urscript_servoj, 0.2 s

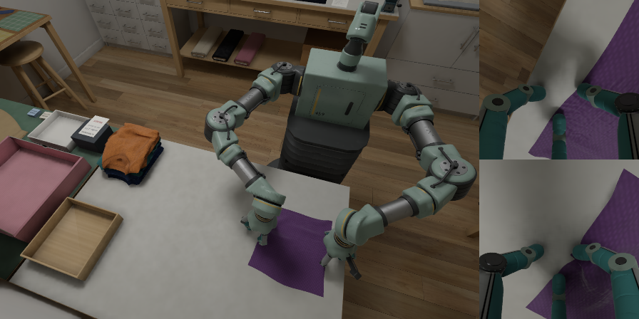R joints 96 26 -103 82 125 -100 -3, 569 -163 15, 0 -6 -100, 3 100 -6, 41, tips 0 -30 147, 24 13 146, -25 14 146. L joints 99 15 -109 75 -108 94 -3, 577 90 16, 1 6 -100, 85 -53 -3, 43, tips 0 34 147, 24 -14 146, -23 -13 146. Torso joints 263. Base. Camera 882 -134 863, -56 -17 -81, -29 96 0
servoj([1.6716, 0.4598, -1.7969, 1.4241, 2.1855, -1.7515, -0.0473]) # right
rq_move(181) # right
set_thumb([0.000, -0.030, 0.147]) # right
set_index([0.024, 0.013, 0.146]) # right
set_middle([-0.025, 0.014, 0.146]) # right
servoj([1.7276, 0.2677, -1.9101, 1.3088, -1.8812, 1.6443, -0.0514]) # left
rq_move(179) # left
set_thumb([0.000, 0.034, 0.147]) # left
set_index([0.024, -0.014, 0.146]) # left
set_middle([-0.023, -0.013, 0.146]) # left
set_torso([0.263])
set_base([0.000, 0.000, 0.0000])

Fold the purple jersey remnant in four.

servoj([1.6663, 0.4532, -1.7985, 1.4166, 2.1840, -1.7500, -0.0482]) # right
rq_move(203) # right
set_thumb([0.000, -0.023, 0.144]) # right
set_index([0.017, 0.009, 0.143]) # right
set_middle([-0.016, 0.010, 0.144]) # right
servoj([1.7212, 0.2599, -1.9125, 1.2972, -1.8798, 1.6443, -0.0559]) # left
rq_move(207) # left
set_thumb([0.000, 0.020, 0.140]) # left
set_index([-0.020, 0.012, 0.123]) # left
set_middle([0.020, 0.011, 0.123]) # left
